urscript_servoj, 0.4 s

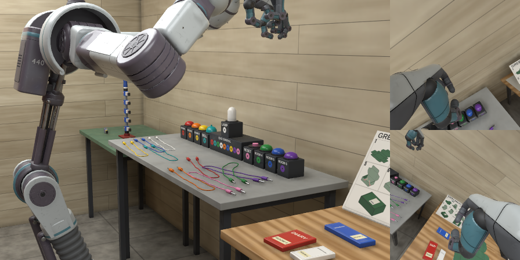R joints 7 82 50 120 88 -99 24, 452 -527 591, 0 0 -100, 100 0 0, 10, tips 24 37 133, 26 80 135, 9 54 93. L joints 99 9 -53 78 43 -103 50, 813 -83 564, 0 0 -100, -100 0 0, 10, tips 24 -37 133, 26 -80 135, 8 -55 93. Torso joints 541. Base. Camera -356 -1677 553, 45 88 -17, 89 -46 -1
servoj([0.1295, 1.4272, 0.8675, 2.0888, 1.5384, -1.7238, 0.4132]) # right
rq_move(234) # right
set_thumb([0.024, 0.037, 0.133]) # right
set_index([0.026, 0.080, 0.135]) # right
set_middle([0.009, 0.054, 0.093]) # right
servoj([1.7312, 0.1561, -0.9294, 1.3687, 0.7554, -1.8015, 0.8726]) # left
rq_move(233) # left
set_thumb([0.024, -0.037, 0.133]) # left
set_index([0.026, -0.080, 0.135]) # left
set_middle([0.008, -0.055, 0.093]) # left
set_torso([0.541])
set_base([0.000, 0.000, 0.0000])

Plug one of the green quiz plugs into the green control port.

servoj([0.1300, 1.4258, 0.8686, 2.0875, 1.5383, -1.7247, 0.4112]) # right
servoj([1.6418, 0.2889, -1.0237, 1.5528, 0.8222, -1.6858, 1.0259]) # left
set_base([0.000, 0.000, 0.0002])
